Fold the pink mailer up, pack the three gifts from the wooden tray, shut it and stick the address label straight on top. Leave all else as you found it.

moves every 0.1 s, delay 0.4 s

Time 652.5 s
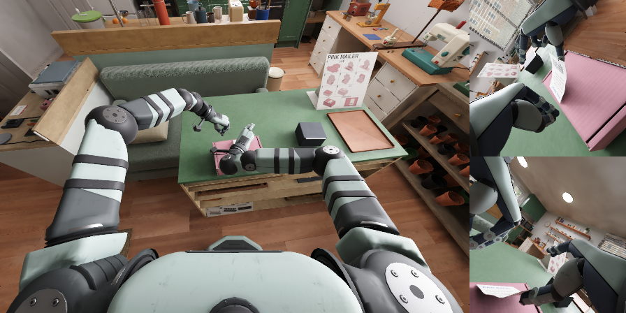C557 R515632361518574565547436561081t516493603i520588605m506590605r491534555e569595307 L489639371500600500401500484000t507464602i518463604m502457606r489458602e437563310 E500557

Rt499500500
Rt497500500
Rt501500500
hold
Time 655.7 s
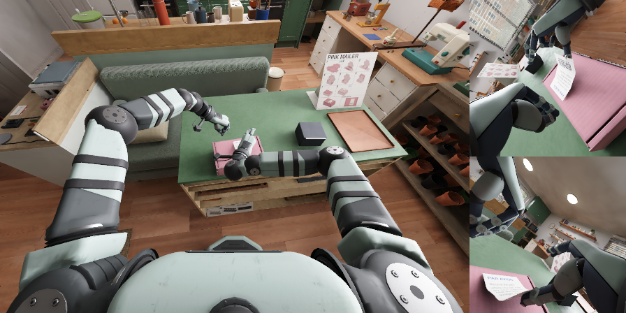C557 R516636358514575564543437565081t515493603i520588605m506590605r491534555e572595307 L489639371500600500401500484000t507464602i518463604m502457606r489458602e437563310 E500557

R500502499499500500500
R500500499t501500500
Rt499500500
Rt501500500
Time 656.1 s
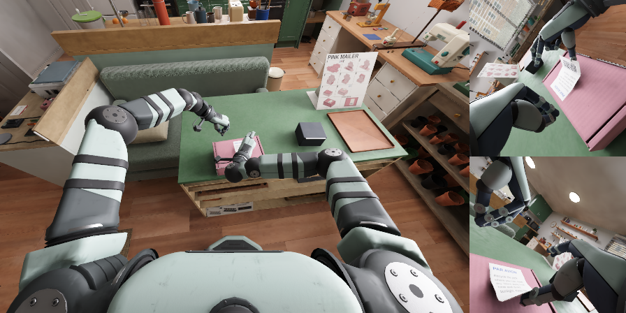C557 R517640357514577562543439566081t515493603i520588605m506590605r491534555e572597306 L489639371500600500401500484000t507464602i518463604m502457606r489458602e437563310 E500557

Rt501500500
Rt501500500
Rt502500500
Rt501500500
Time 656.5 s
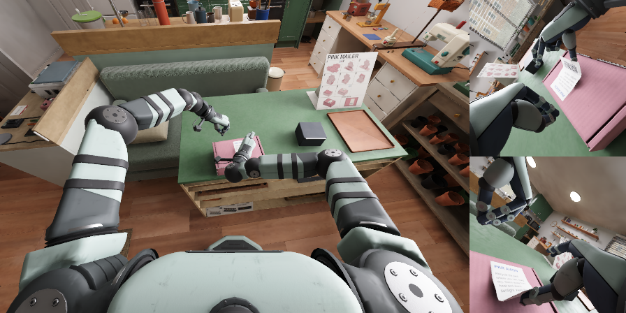C557 R517641357514577562543439567081t515493603i520588605m506590605r491534555e572597306 L489639371500600500401500484000t507464602i518463604m502457606r489458602e437563310 E500557

hold
hold
Rt500499500
Rt499500499
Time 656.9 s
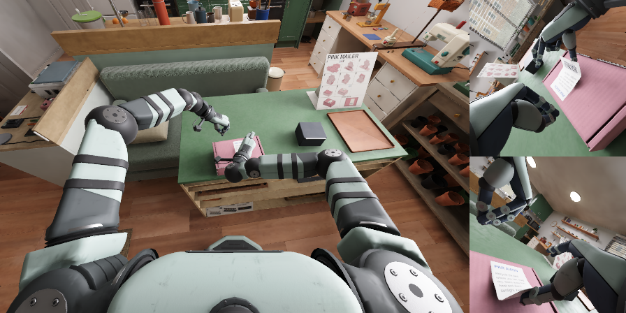C557 R517641357514577562543439567081t516494603i520588605m506590605r491534555e572597306 L489639371500600500401500484000t507464602i518463604m502457606r489458602e437563310 E500557

Rt499500500
Rt498500500
Rt500500501
Rt500501500
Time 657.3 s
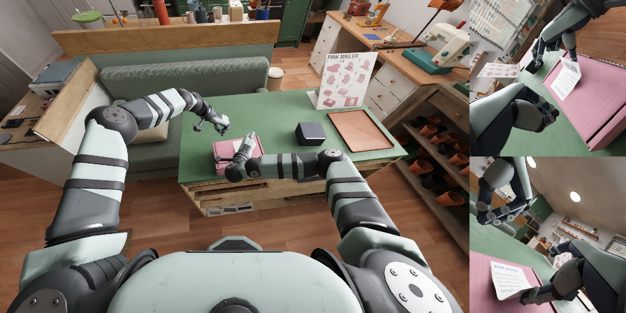C557 R517641357514577562543439567081t515494603i520588605m506590605r491534555e572597306 L489639371500600500401500484000t507464602i518463604m502457606r489458602e437563310 E500557

Rt498501500
Rt502500500
hold
Rt499500500
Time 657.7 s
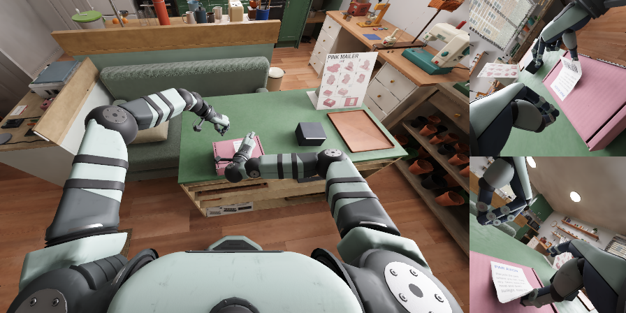C557 R517641357514577562543439567081t514493603i520588605m506590605r491534555e572597306 L489639371500600500401500484000t507464602i518463604m502457606r489458602e437563310 E500557

Rt502500500
Rt500500499
hold
Rt501499499
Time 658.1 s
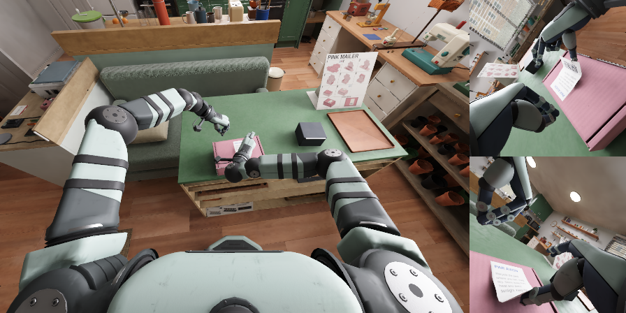C557 R517641357514577562543439567081t515494603i520588605m506590605r491534555e572597306 L489639371500600500401500484000t507464602i518463604m502457606r489458602e437563310 E500557

Rt500500501
Rt499500500
hold
Rt498501500
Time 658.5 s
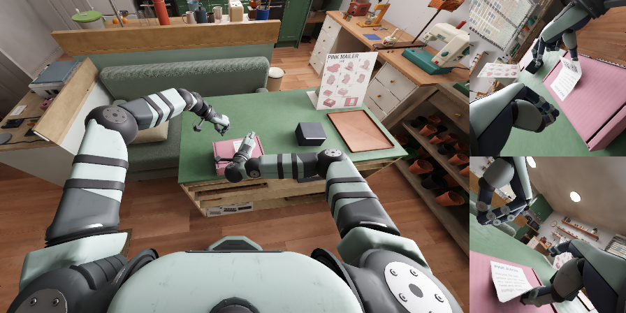C557 R517641357514577562543439567081t515494603i520588605m506590605r491534555e572597306 L489639371500600500401500484000t507464602i518463604m502457606r489458602e437563310 E500557

Rt502500500
Rt502500500
Rt502500500
Rt498500500
